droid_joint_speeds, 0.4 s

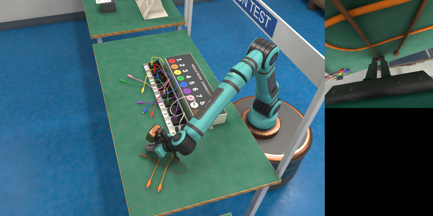R joints -34 23 93 -57 61 102, 845 339 819, 60 -48 -64, 63 78 0, 11. Base. Camera 925 1175 1962, -11 -68 -72, -99 17 0

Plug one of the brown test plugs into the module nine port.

[-0.07, -0.11, -0.22, 0.37, 0.18, -0.42, 1.00, 0.000, 0.000, 0.000]
